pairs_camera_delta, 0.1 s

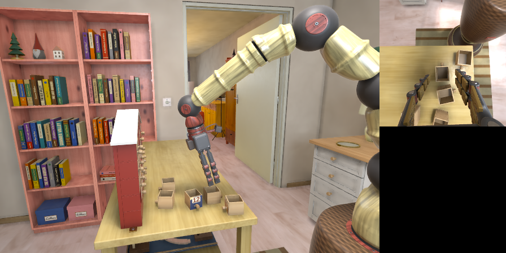R 76 187 780, 28 93 25, 23 19 -95, 70. Base. Camera 448, -2 -98 -19

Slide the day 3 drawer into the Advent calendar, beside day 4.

position x=+1 y=+11 z=+3 rotation rx=+0.2 ry=-0.1 rz=+0.3 | base forward=+0 left=+0 turn_left=+0.0
